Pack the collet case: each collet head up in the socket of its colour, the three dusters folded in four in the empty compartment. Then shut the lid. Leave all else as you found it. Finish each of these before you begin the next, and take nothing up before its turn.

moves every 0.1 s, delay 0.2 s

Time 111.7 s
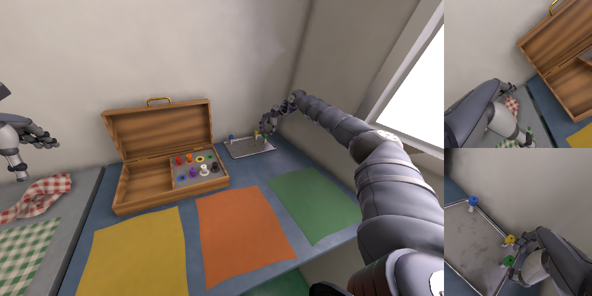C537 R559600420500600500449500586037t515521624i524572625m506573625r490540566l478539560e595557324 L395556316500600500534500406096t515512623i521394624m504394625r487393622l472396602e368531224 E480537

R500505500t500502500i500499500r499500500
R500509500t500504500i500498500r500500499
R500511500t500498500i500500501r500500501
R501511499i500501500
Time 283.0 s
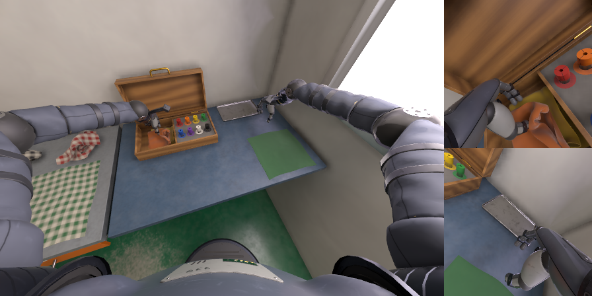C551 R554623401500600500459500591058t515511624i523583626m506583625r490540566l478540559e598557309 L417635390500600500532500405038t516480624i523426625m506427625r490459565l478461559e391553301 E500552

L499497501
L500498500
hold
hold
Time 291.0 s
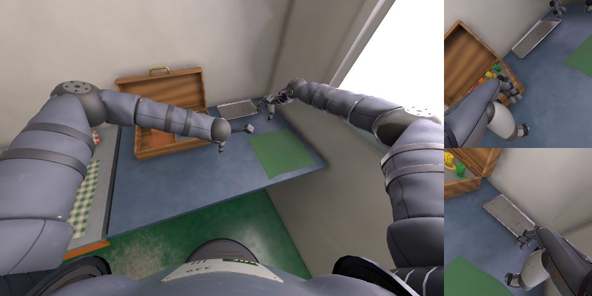C551 R554623401500600500459500591058t515511624i523583626m506583625r490540566l478540559e598557309 L503628355500600500515500401048t515485624i524422625m506422625r490460566l479461560e431550319 E500552

L548509497501503500500e545511501
L548509499501502499500e543517498
L548508502e538532494
L547509505e539539490
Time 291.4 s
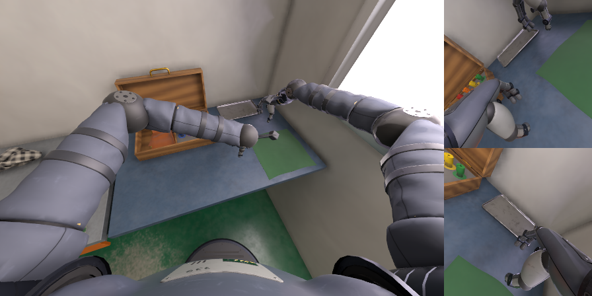C551 R554623401500600500459500591058t515511624i523583626m506583625r490540566l478540559e598558309 L521632354499600500511500401048t515485624i524422625m506422625r490460566l479461560e446555320 E500552

L544509508e540537486
L537511507e535535483
L528515505e529531482
L516519504e519526485
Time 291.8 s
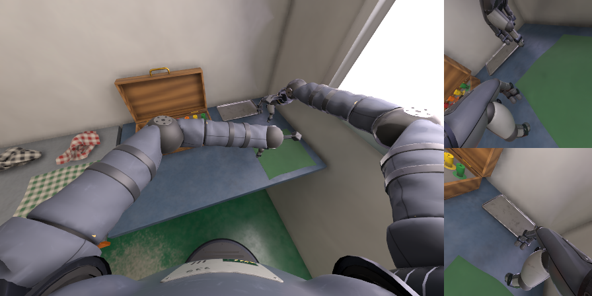C551 R554623401500600500459500591058t515511624i523583626m506583625r490540566l478540559e598557309 L541636356500600499511499401048t515485624i524422625m506422625r490460566l479461560e464569316 E500552

L506519502501501500500e509521489
L501515501
L500510501
hold
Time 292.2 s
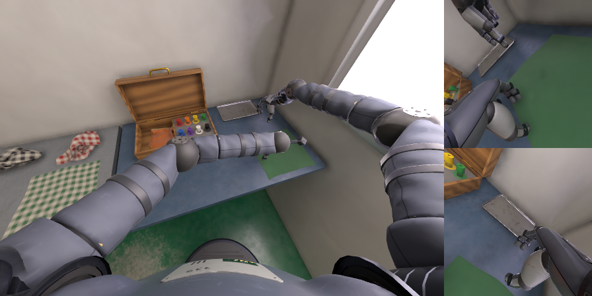C551 R554623401500600500459500591058t515511624i523583626m506583625r490540566l478540559e598558309 L548643357499600499510499401048t515485624i523422625m506422625r490460566l479461560e473581309 E500552

hold
Li500499500m501499500
hold
hold
L497501499m500499501
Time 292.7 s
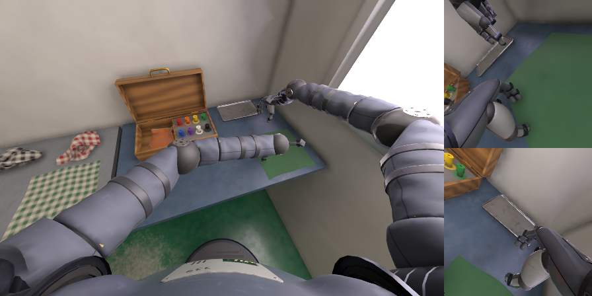C551 R554623401500600500459500591058t515511624i523583626m506583625r490540566l478540559e598558309 L548645357500600500510500401049t515485624i523422625m507421625r490460566l479461560e474582308 E500552

L495501498
L491501497
L488501496
L486501496t499500501
L484501495e482507503
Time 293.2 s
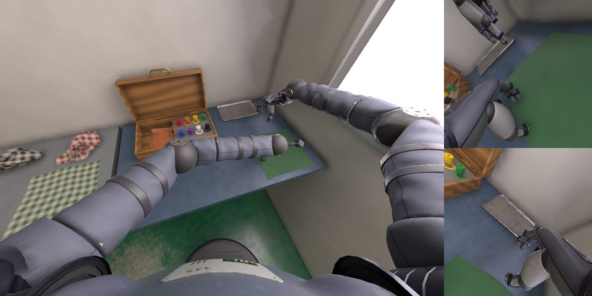C551 R554623401500600500459500591058t515511624i523583626m506583625r490540566l478540559e598558309 L545645356500600500510500401049t515485624i523421625m507421625r490460566l479461560e469583310 E500552

L481501494e478513501
L480501494
L479502494
L480502494m499500500
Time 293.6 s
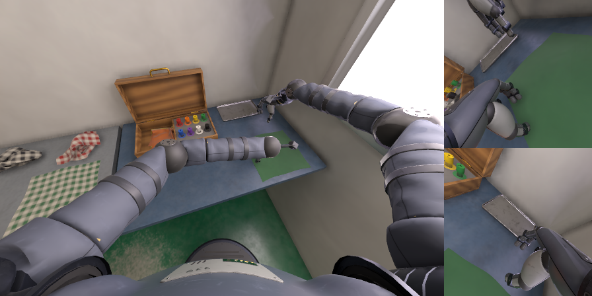C551 R554623401500600500459500591058t515511624i523583626m506583625r490540566l478540559e598557309 L539645354500600500510500401048t515485625i523421625m507421626r490460566l479461560e463585311 E500552

L481502494t500501499
L483502495
L485501496
L488501497
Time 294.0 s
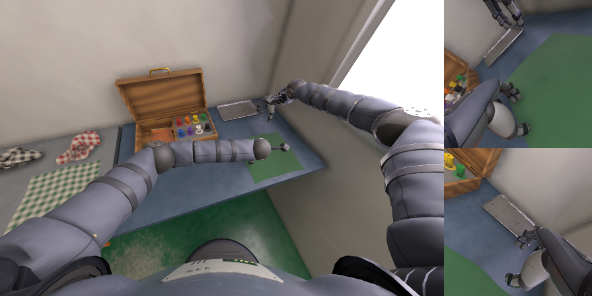C551 R554623401500600500459500591058t515511624i523583626m506583625r490540566l478540559e598557309 L531645352500600500510500401048t515485625i523421625m506421626r490460566l479461560e454587312 E500552

L491501498m500499500
L494501498
L497501499
hold
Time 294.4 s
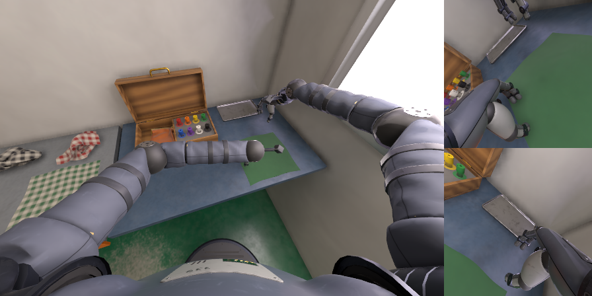C551 R554623401500600500459500591058t515511624i523583626m506583625r490540566l478540559e598557309 L526645350500600500510500401049t515485624i523421625m506421625r490460566l479461560e449588312 E500552

hold
R498500497t500504500i500496500m500496500 L496501499m501500500
R496501494t500505500i500498500m500498500 L493501498t500500501
R493501491t501518498i500492499m500492499r500501498l501500498 L489501497
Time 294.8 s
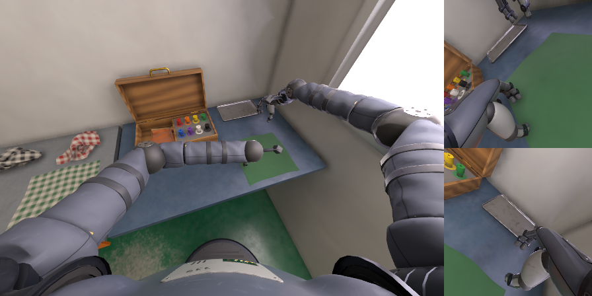C551 R554623400500600500459500591057t515511624i523582626m506583625r490540566l478540559e599557309 L525645350500600500510500401049t515485624i523421625m506421625r490460566l479461560e447588312 E500552

R491501488t500503500i500498500m500498500r500501500l501500500 L486501495
R490501484t501514498i500491499m500492499r500500498l501500499 L483501494e483499500
R488501481t500492501i500502501m500502501r500500501l500500501 L480501493e480498500
R485502479500499500500i500502500 L476501493e476499498
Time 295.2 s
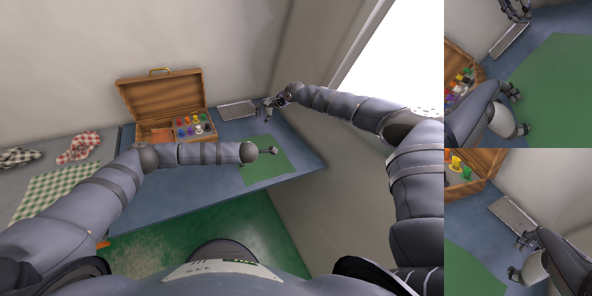C551 R550624395500600500459500591040t515522624i523576625m506577625r490541565l479540559e602556307 L520645348500600500510500401048t516485625i523421625m507421625r490460566l479461560e442588312 E500552

R484503477m500504501 L473501492e473500497
R483503475 L472501491t499501499e472500496
R483503474 L471501491m499500500e472500495
R483503475499499500500 L471501491e471499494
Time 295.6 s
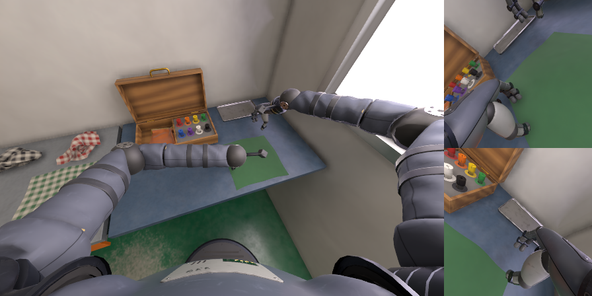C551 R544625385500600501458499591049t515515625i523578625m506579625r490540566l479540559e605554305 L509645345500600500510500401048t516485625i523421625m507421625r490460566l479461560e431588310 E500552

R482504475 L471501490t499501500e472498493
R481506476 L471501490
R481507477 L472501490
R481508477 L472501491t499500500
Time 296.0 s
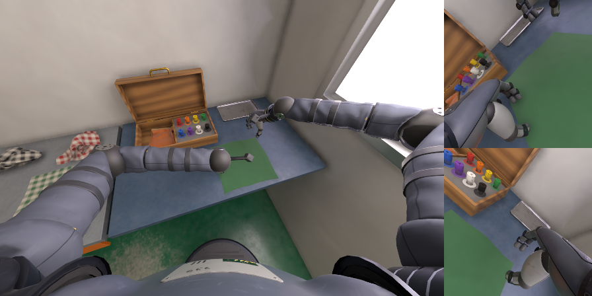C551 R536627374500600500457500590049t515515625i523578625m506579625r490541566l479540559e606554304 L496645340500600500510500401049t515486624i523421625m506421625r490460566l479461560e418588307 E500552

R480508477 L472501491
R480508477500499500500 L471501491m500500501e473494489
R480508477 L471501491i501501500e473493488
R481508478 L471501491e474494486
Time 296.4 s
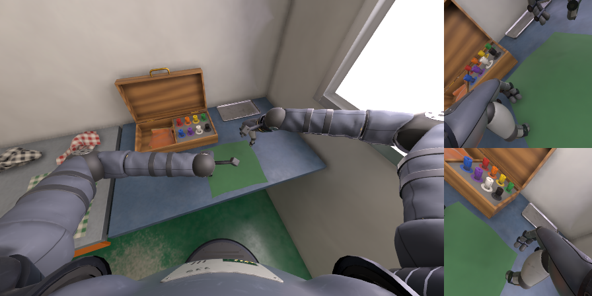C551 R528630364500600500457500590049t515515625i523578625m506579625r490541566l479540559e605557304 L484645336500600500510500401049t514485624i523421625m506421625r490460566l479461560e406586302 E500552

R481508478 L472501490e474493485
R482507478 L473501491t501500500
R482508479e492505505 L475501492i499500500m500499500
R484507482 L478501493
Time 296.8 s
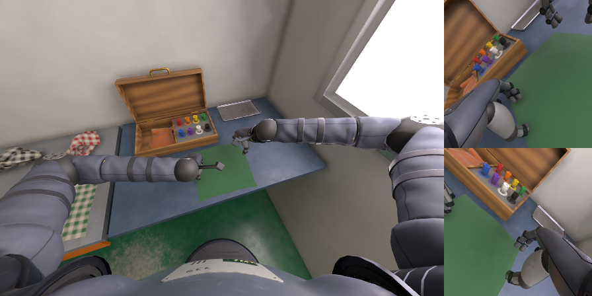C551 R520633356500600500457500590049t515515625i523578625m506579625r490541566l479540559e604560305 L473645333500600501510501401048t514485624i524422625m506422626r490460566l479461560e398584298 E500552

R487505485 L481501494
R489504487 L485501495
R491504489 L488501496
R494503493 L491501497
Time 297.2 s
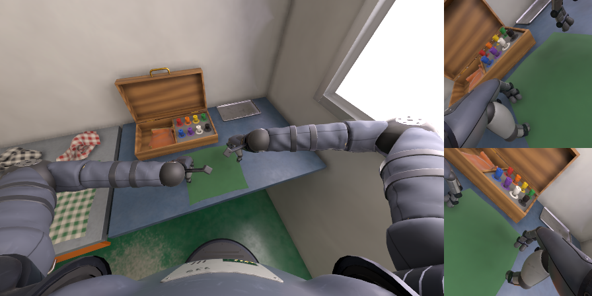C551 R514636348500600500457500590049t515515625i523578625m506579625r490541566l479540559e600562307 L464645330500600500510500401049t515485624i523422625m506421625r490460566l479461560e389581291 E500552

R496502496 L494501498
R498501497 L496501500
hold
L500501500
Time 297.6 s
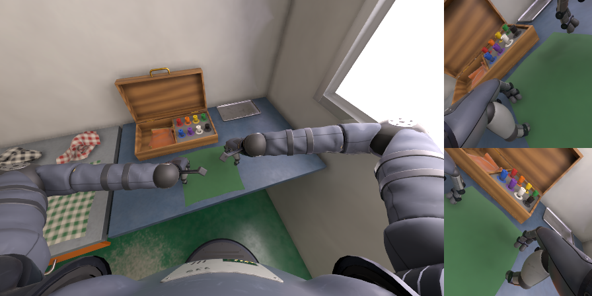C551 R512637345500600500457500590049t515515625i523578625m506579625r490541566l479540559e599564308 L461645329500600500510500401049t515485624i523422625m506421625r490460566l479461560e385580288 E500552

Li500499500
R500501500 Lt499500501
R500503499
R499506498 Li501500500
R499509497
R499511497500501500500
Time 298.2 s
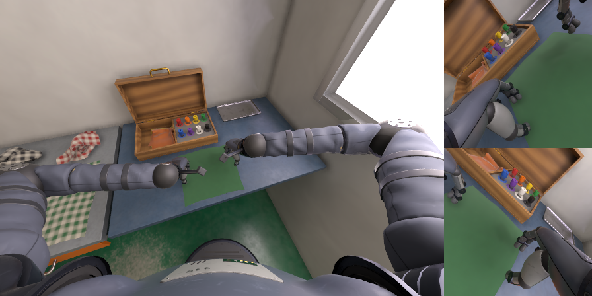C551 R512638345500600500457500590049t515515625i523578625m506579625r490541566l479540559e598565308 L461645329500600500510500401048t515485625i523421625m506421625r490460566l479461560e385580288 E500552

R499512498
R500513499 Lt499501499i499500500m501499500
R500511499
R500508500 L500502500
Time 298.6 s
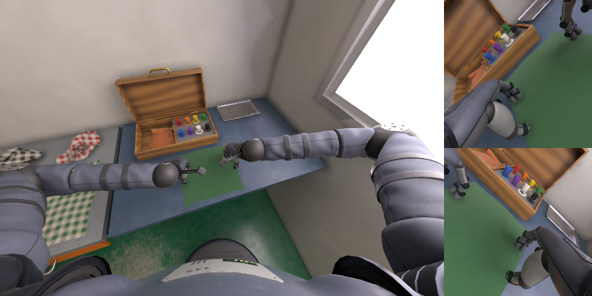C551 R511643344500600500457500590049t515515625i523578625m506579625r490541566l479540559e598569307 L461645329500600500510500401048t515485625i524421625m506421625r490460566l479461560e385580288 E500552

R500504500 Lt500501500
Rt500501500 Lm500500501
Lm499500501
hold
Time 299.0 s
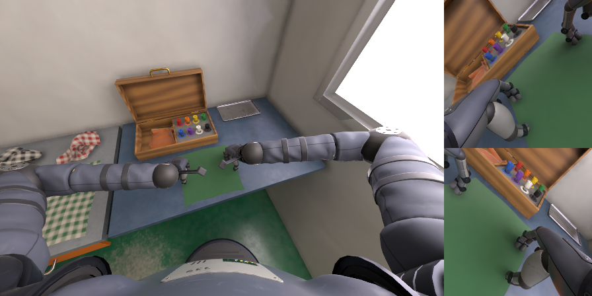C551 R511645344500600500457500590049t515514625i523578625m506578625r490541566l479540559e597570307 L461645329500600500510500401049t515485624i523421625m507421625r490460566l479461560e385580288 E500552

Rt500506500i500496500m500496500 Lt500496500i500504500m499504500
Ri500495500m500495500 Lt500495500i500505500m500505500
Li500505500m500505500
Rt500505500i500495500m500495500 Lt500496500i500505500m500505500
Rt500505500i500495500m500495500 Lt500496500i500505500m500505500
Rt500505500i500495500m500495500 Lt500496500i500505500m500505500
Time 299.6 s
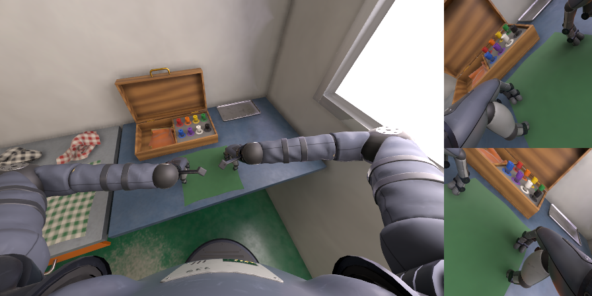C551 R511645343500600500457500590041t515518625i523574625m506574625r490541566l479540559e597570308 L461645329500600500510500401041t515482624i523426625m506426625r490460566l479461560e385580288 E500552

Rt500506500i500495500m500495500 Lt500496500i500505500m500505500
Rt500506500i500495500m500495500 Lt500496500i500505500m500505500
Rt500506500i500495500m500495500 Lt500495500i500505500m500505500
Rt500506499i500495500m500495500 Lt501495500i500505500m500505500
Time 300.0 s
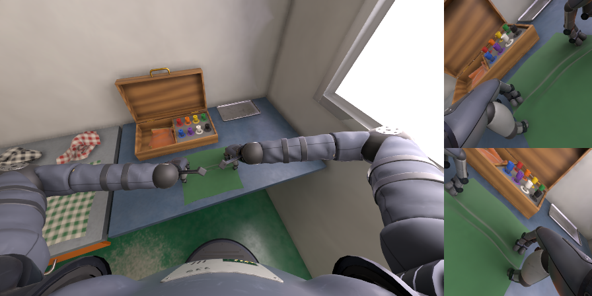C551 R511645343500600500457500590031t515522625i523568625m506568625r490541566l479540559e597570308 L461645329500600500510500401032t515478624i524432625m506431625r490460566l479461560e385580288 E500552

Rt501507499i500495500m500495500 Lt501495500i500505500m500505500
Rt501506500i500495500m500495500 Lt500495500i500506500m500505500
Ri500495500m500495500 L500502501t500495500i500506500m500505500
Rt500504500i500495500m500495500 Lt500495500i500506500m500505500
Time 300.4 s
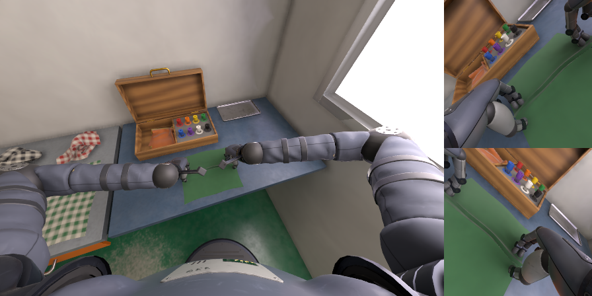C551 R511645344500600500457500590019t515528624i524561625m506562625r490541566l479540559e597570308 L461645329500600500510500401021t515474625i524437626m506437625r490460566l479461560e385580288 E500552

Rt500505500i500495500m500495500 Lt500495500i500506500m500505500
Rt500506500i500494500m500495500 Lt500494500i500506500m500505500
Rt500505500i500494500m500495500 Lt500494500i500506500m500506500
Rt500506500i500494500m500495500 Lt500494500i500507499m500506500
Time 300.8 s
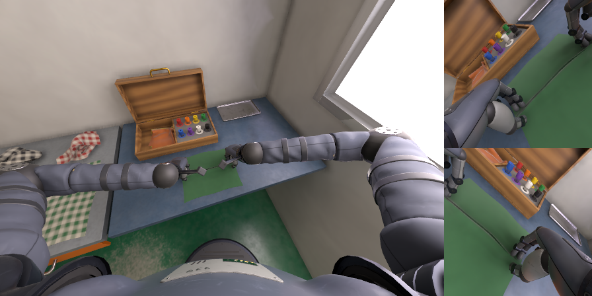C551 R511645344500600500457500590010t515532625i524556626m506557625r490541566l479540559e597570308 L461645329500600500510500401011t515469625i524443626m506442626r490460566l479461560e385580288 E500552

Rt500506500i500494499m500495500 Lt500494499i500507498m500506499
Rt500507500m500494500 Lt500493499m500506499
Rt501510497i498494498m499496498 Lt500497499i499503499m500502499
Rt503526489i495487494m498488493r500500498l500500498 Lt502483494i496509497m499508496r500500498l500500498
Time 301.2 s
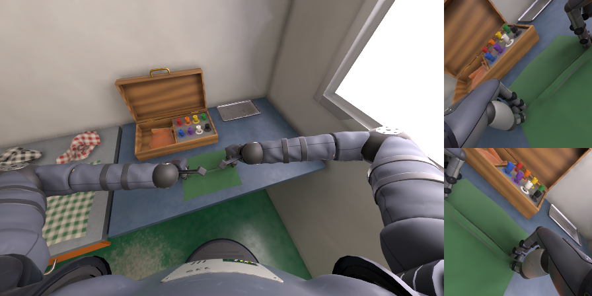C551 R511645344500600500457500590001t515535626i525551626m507552626r490541566l479540559e597570308 L461645329500600500510500401000t515465625i525450626m507449626r490460566l479461560e385580288 E500552

Rt505540480i493480490m497481488r500500497 Lt504469486i494516493m498514491r500500497l501500497
Rt506543477i493478489m499479487l501500497 Lt506460479i492521490m497519488
Rr500500497 Li494521489r500500497l501499497
Rr500500497l501501498 Lt507461479i496522489r500500497
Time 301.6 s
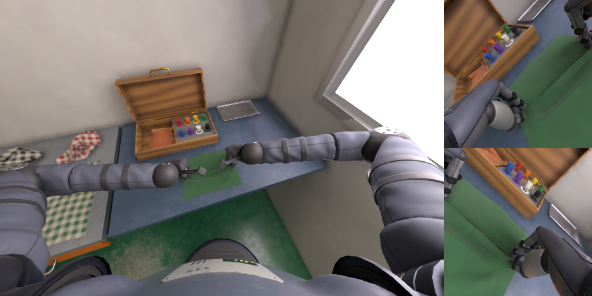C551 R511645343500600500457500590000t514536625i523550626m505551626r490540564l479540557e597570308 L461645329500600500510500401000t514463624i522449626m506450625r490460564l479461558e385580288 E500552

Rl500500498 Ll500500498
Rr500500497l500500498 Li493521490r500500497l500500498
Rl500500498 Ll500500498
Rr500501497l500501498 Lt506461479r500500497l500499498
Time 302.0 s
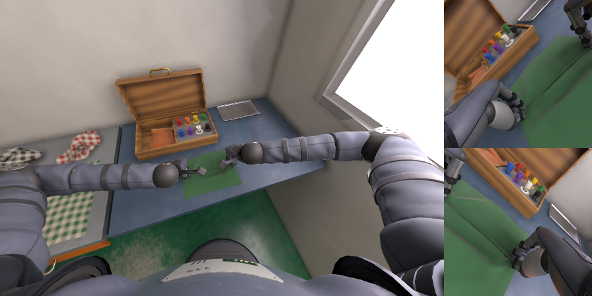C551 R511645344500600500457500590000t515536625i524549625m506551626r490540560l479540554e597570308 L461645329500600500510500401000t515463624i524450626m506450625r490460561l479460555e385580288 E500552

Rl500501498 Lr500499497l500499498
Rr499501498 Ll500499498
R502503501r499501498l500501498 L500502501
R502500501 L500499501r499499499l500499499
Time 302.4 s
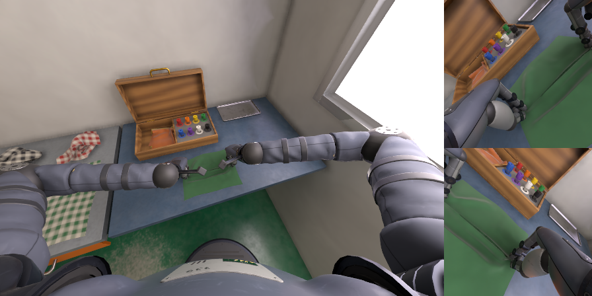C551 R511645344500600500457500590000t515536625i524549625m506551626r490541557l479541552e597570308 L461645329500600500510500401000t515463624i524451625m506450625r490459557l478459552e385580288 E500552

R502496501r500501499e500494501 L500495501
R501490501r500502499e501489502 L500490501r499499499
R501484500e502490501 L500485500r500498499
R501480500e502488501 L500481500
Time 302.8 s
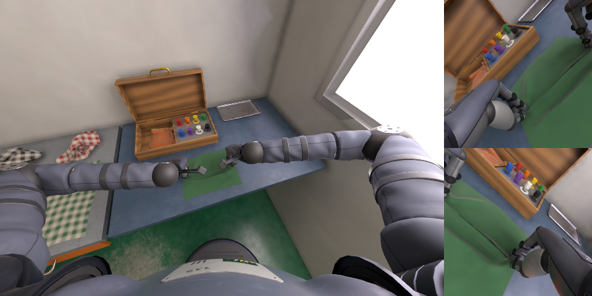C551 R511643343500600500457500590000t515536625i524549625m506551626r490542556l478542551e598568307 L461643328500600500510500401000t515463624i525451625m506450625r490458556l478458551e385579288 E500552

R500478500 L499478500
R500477501 L499477500
R500476502 L500476501500499500500e498487504
R500475503500499500500 L500476501
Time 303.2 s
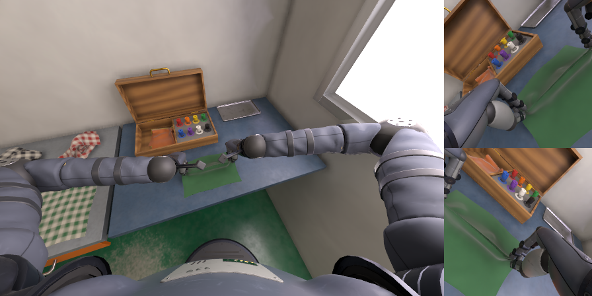C551 R511634343500600500457500590000t515536625i524549625m506551626r490543555l478542550e599563308 L461634329500600500510500401000t515463624i525451625m506450625r490457556l478458551e384576289 E500552

R499476504 L499476503
R498478507500499500500 L498478506
R496479511 L497479510500499500500
R494483516500499500500 L495482514
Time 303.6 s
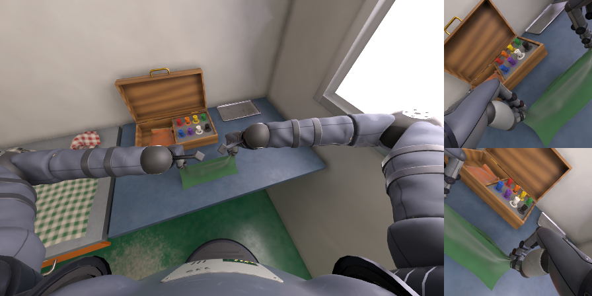C551 R510624345500600500457500590000t515536625i524549625m506551626r490543555l478542550e599557308 L461624330500600500511500401000t515463624i525451625m506450625r490457556l478458551e383571290 E500552

R494486519e490488506 L494485517
R493490520500499500500 L493490520500499500500
R493493522 L492493522
R493498523500499500500 L492498522
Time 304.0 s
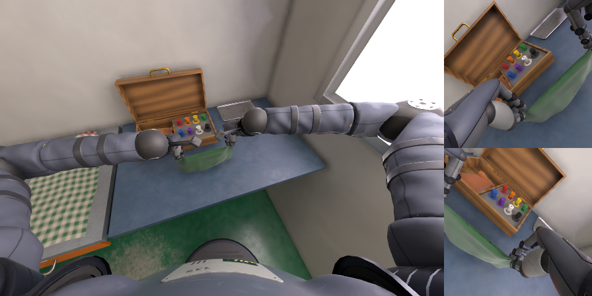C551 R508617353500600500455500590000t515536625i524549625m506551626r490543555l478542550e596552310 L458617337500600500513500401000t515463624i525451625m506450625r490457556l478458551e383567291 E500552

R493500523 L492500523e500495501
R492501523500499500500 L492501523500499500500e502495503
R492502523501499500500 L493502522
R494505521502499500500 L494507518503500501500
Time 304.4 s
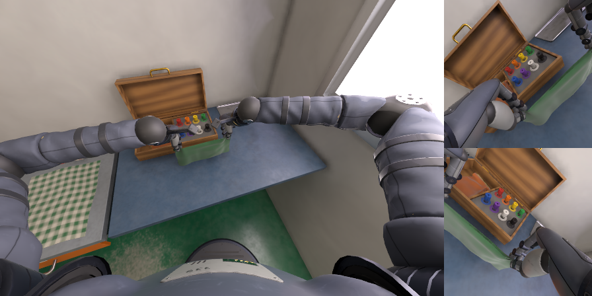C551 R504616363500600500454500589000t515536625i524549625m506551626r490543555l478542550e590552313 L455616347500600500514500401000t515463624i525451625m506450625r490457556l478458551e383565291 E500552

R495510516504499501500 L495512513505500502500
R500514503506500502500 L500516500506500502500
R504517490508500503500 L504517488507500502500
R507517482509500503500e518516491 L507516481509500503500
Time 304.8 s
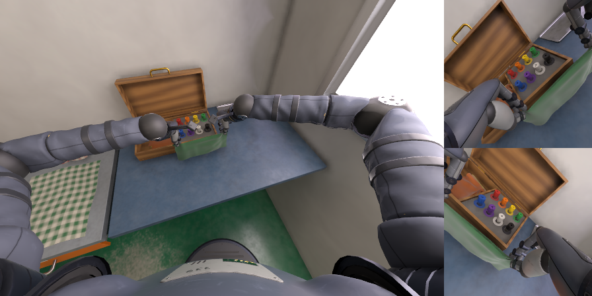C551 R502619370499600503453497588000t515536625i524549625m506551626r490543555l478542550e587554314 L453620353498600504514504401000t515463624i525451625m506450625r490457556l478458551e384566291 E500552

R508516479510500503500e518517490 L507515479510500503500
R508515479510500503500e519520488 L507514479510500503500
R507515479509500503500e516521488 L507514479509500503500
R507514480508500503500 L507514479508500503500
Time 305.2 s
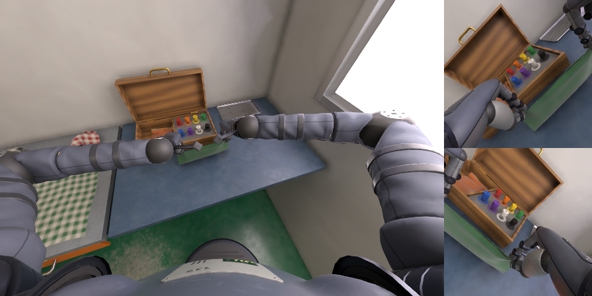C551 R505627362494598519454481587000t515536625i524549625m506551626r490543555l478542550e595564310 L456627345494598519514520403000t515463624i525451625m506450625r490457556l478458551e384573290 E500552

R507515480508500503500 L507515480508500503500
R507515481507500502500 L506515481507500502500
R506515481506500502500 L506515481505500502500e507514500
R506515483505500502500 L505515483504500502500e508513501
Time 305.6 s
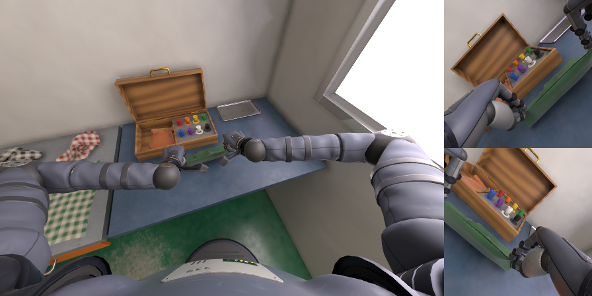C551 R507633353490595530455469584000t515536625i524549625m506551626r490543555l478542550e601573304 L458633337490595531513532406000t515463624i525451625m506450625r490457556l478458551e387581289 E500552

R506515485504500501500 L505514485504500501500e507513500
R505513487504500501500 L504512488504500501500
R503510490503500501500 L503509490503500501500
R503507493502500501500 L502507492502500501500
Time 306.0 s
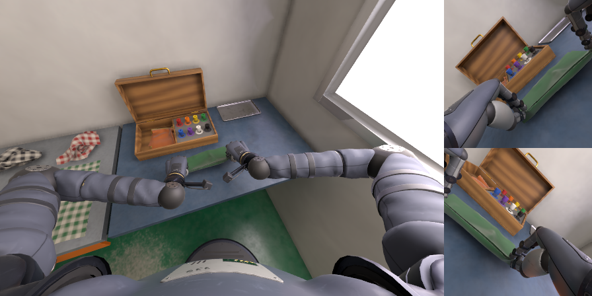C551 R510639347488593536456463582000t515536625i524549625m506551626r490543555l478542550e603579300 L461638331488593536512537408000t515463624i525451625m506450625r490457556l478458551e390585290 E500552

R502504495 L501505495
R501502497501500500500
hold
hold
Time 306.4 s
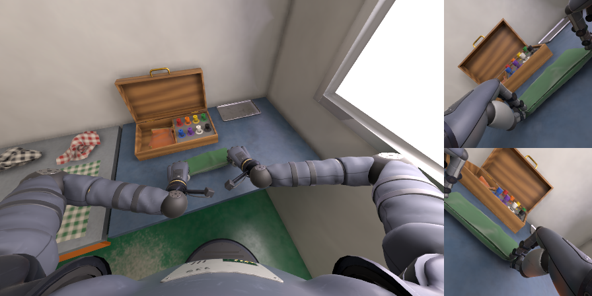C551 R510641345487591539457460581000t515536625i524549625m506549625r490543555l478542550e605583297 L461641328487591538512540409000t515463624i525451625m506450625r490457556l478458551e392589289 E500552

hold
Rm498483489
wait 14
Rt504542478i493481490m498484490 Lt505461480i493519491
Rt502527488i497492496m499496495r500498502l500499501 Lt503475489i497506497m499506494r500501502l500500501
Rt499500498i500512501m500516501r500498504l501498505 Lt501501498i500489500m500487499r500502506l501502505
Rt498481499i500524500m500523501r500498509l501497506 Lt500519500i500476500m500480500r500501506
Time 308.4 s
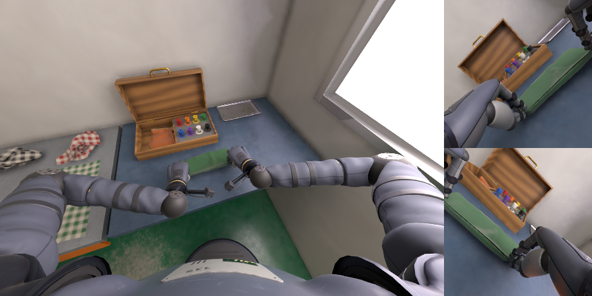C551 R510641344487591539457459580000t516536625i524549625m506547624r490543556l478542551e605583297 L462641328487592538512540409000t515463624i524450625m506450625r490457556l478458551e392589289 E500552

Rt498477500i501525500m500522501r500499506l501498507 Lt500523500i500478499m500475500r500501504l501502506
Rt499480500i499519499m500518500 Li499480499m500482501r500500502l500501504
Rt500493499i499507499m500509500r500500502 Lt500508500i499492499m500492500r500500502
Rt500499500i499501500r500500502l500500501 Lt500501500i500497500r500500502
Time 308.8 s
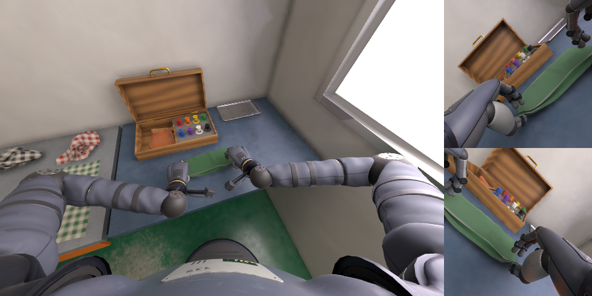C551 R511641345487591539457460580037t515520625i525573626m506570625r490541563l479539558e605583297 L461641328487592538512540409036t515479624i524429625m506428625r490459562l479461557e391589289 E500552

Rt500501500r500500502 Lr500500502
Rm500499500
Lr500501501
R500499500 Lr500501501
L500499500
hold
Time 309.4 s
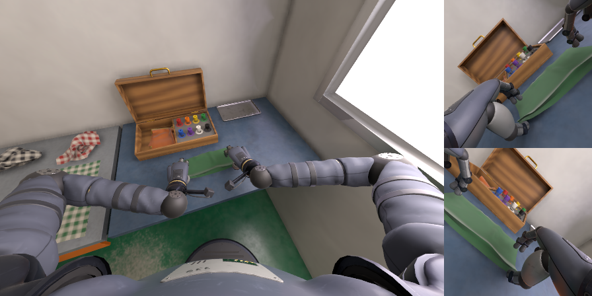C551 R510641345487591539456460580044t515517624i524576626m506576625r490541566l479539559e605583297 L461641328487592538512540409044t515483624i524424625m506423625r490459565l478461559e391589289 E500552

R500499500 L500499500r500500501
L500499500
R500498500 L500498500
R500498500 L500498499
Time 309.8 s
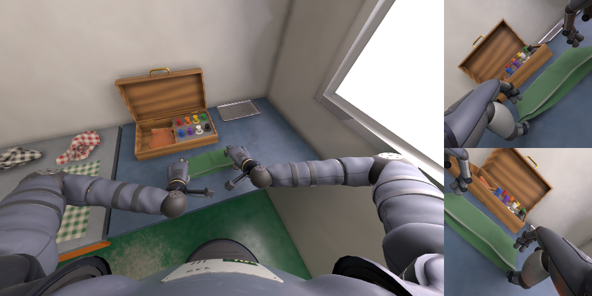C551 R510641345487591539456460580044t515517624i524576626m506576625r490541566l479539559e605583297 L461641328487592538512540409044t515483624i524424625m506423625r490460566l478461559e391589289 E500552

R500498500 L500498499
hold
hold
hold
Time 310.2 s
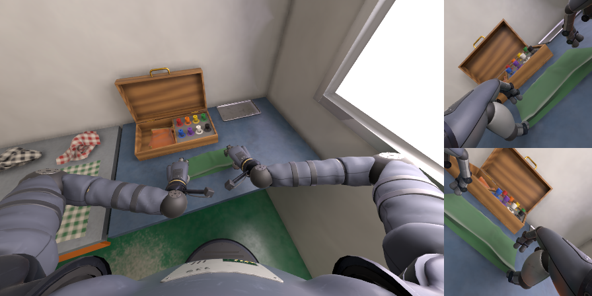C551 R510640345487591539456460580044t515517624i524576626m506576625r490541566l479539559e605583297 L461640328487592538512540409044t515483624i524424625m506423625r490460566l478461559e391589289 E500552

hold
R501499496 L501499497
R503497492499499499500 L503497493
R503495489498498499500e505492500 L505495489498501500500
R503493488497497498500 L505494488496502500500
R501492491494494495500 L504491493493504499500
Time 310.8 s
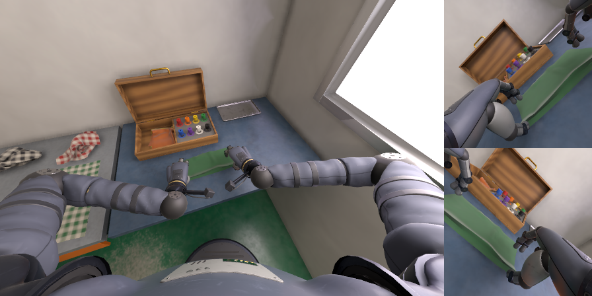C551 R511639342487592538455461580044t515517624i524576626m506576625r490541566l479539559e606581297 L462639326487592538512539409044t515483624i524424625m506423625r490460566l478461559e392589289 E500552

R498490495490492494500t500504500i500495500m500496500 L504489498489508499500t500496500i500504500m500503500
R496490499488490493500t500505500i500494500 L503490501487510499500t500495500i500505500m500504500e487476501
R495491502488489493500i500494500m500496500 L502491504487510498500i500505500m500504500
R494492504488490494500t500504500i500494500m500496500 L502492507487510497500t500496500i500505500m500504500
